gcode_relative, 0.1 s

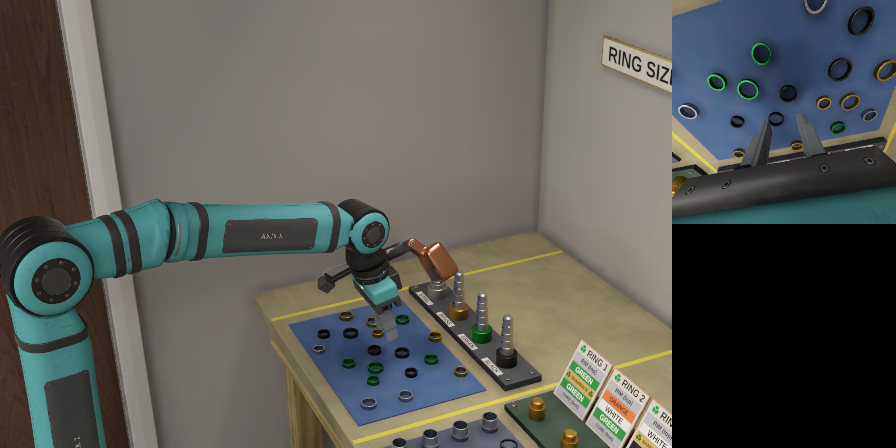R 637 127 55, 21 1 -98, -3 100 1, 36. Camera 71 -1310 999, 29 86 -43, 94 -33 -4

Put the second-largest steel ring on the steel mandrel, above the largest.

G91 G1 X-13.1 Y-20.5 Z-1.9
